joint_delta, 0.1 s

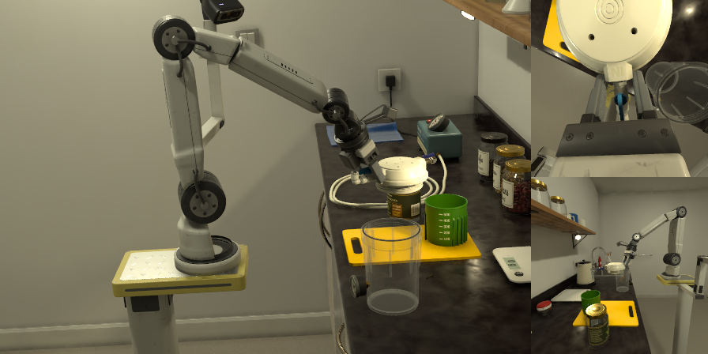R joints -12 -9 132 20 31 144, 462 108 238, 41 26 -87, 54 -84 0, 30. Camera 302 -1453 771, -4 95 -32, 100 2 -7

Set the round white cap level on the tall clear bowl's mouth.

R565490505497502507470
